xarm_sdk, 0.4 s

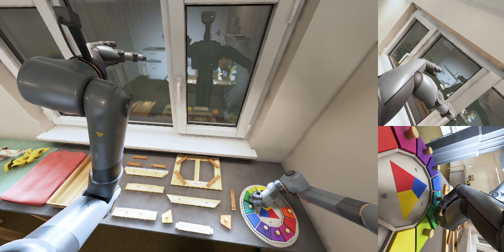R 420 -339 49, 39 47 -79, -76 65 2, 7, tips 17 32 123, 24 56 125, 6 57 124, -14 43 57. L 543 183 705, 85 -52 -7, -52 -85 -10, 96, tips 17 13 122, 29 -106 123, 6 -107 125, -18 -107 121. Base. Camera 135 0 770, 78 1 -63, 1 -100 0
right.set_servo_cartesian([419.8, -338.7, 48.9, 178.8, 37.7, -131.3])
right.set_gripper_position(65)
right.move_thumb(16.5, 32.4, 123.1)
right.move_index(24.3, 55.9, 124.5)
right.move_middle(5.6, 56.6, 123.8)
right.move_ring(-13.5, 42.6, 56.7)
left.set_servo_cartesian([543.5, 182.8, 704.9, -127.6, -83.0, -83.8])
left.set_gripper_position(850)
left.move_thumb(16.9, 12.7, 121.9)
left.move_index(29.1, -106.1, 123.4)
left.move_middle(5.6, -107.0, 124.6)
left.move_ring(-18.0, -107.0, 121.0)
base.move(0.0, 0.0, 0.0)

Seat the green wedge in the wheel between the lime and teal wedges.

right.set_servo_cartesian([422.2, -335.6, 44.9, 179.2, 33.6, -131.1])
right.set_gripper_position(0)
right.move_thumb(18.7, 44.6, 119.2)
right.move_index(23.3, 47.1, 121.8)
right.move_middle(5.6, 53.6, 122.6)
right.move_ring(-13.3, 42.1, 57.1)
left.set_servo_cartesian([543.8, 183.0, 704.7, -127.5, -83.0, -83.9])
